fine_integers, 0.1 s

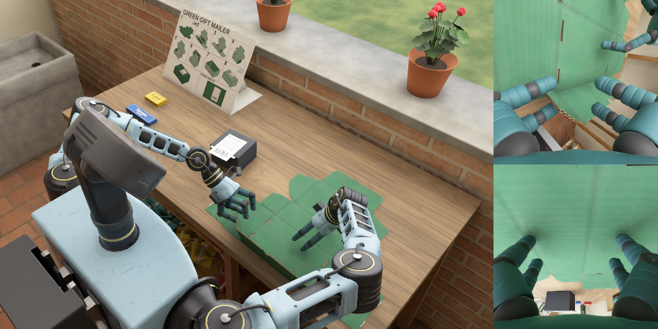R 568 -62 23, 0 42 -91, -100 1 0, 99, tips 18 -58 130, 19 57 130, -19 56 132, -19 -55 131. L 447 87 66, 15 -72 -68, 13 -67 73, 40, tips 19 28 112, 19 -28 112, -19 -28 112, -19 28 112. Base. Camera -128 -483 1045, 52 51 -69, 70 -71 0
56801,-6219,2313,-19676,19908,4377,9859,1780,-5758,13039,1857,5721,13002,-1857,5560,13166,-1857,-5536,13148,44679,8711,6603,23093,2303,1025,3992,1857,2805,11229,1857,-2806,11233,-1857,-2802,11223,-1857,2759,11185,0,0,0

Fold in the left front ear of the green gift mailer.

56628,-6086,783,-19712,19800,4651,9464,1863,-5543,13133,1857,5517,13118,-1857,5512,13159,-1857,-5552,13147,45489,3295,7570,23056,190,73,3959,1857,2748,11211,1857,-2820,11220,-1857,-2791,11216,-1857,2806,11195,-9,9,2
